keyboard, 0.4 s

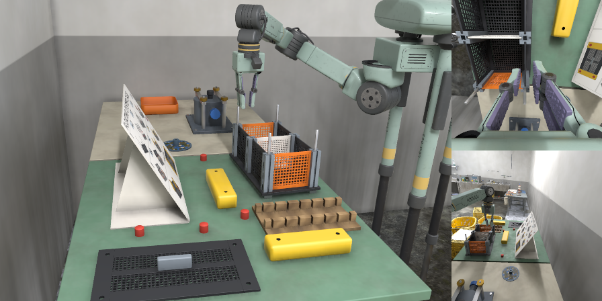R 71 318 1272, 0 100 0, -96 0 -28, 20. Base. Camera 549, 1 35 94, 100 -2 0

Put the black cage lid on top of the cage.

B 3 46 1.3
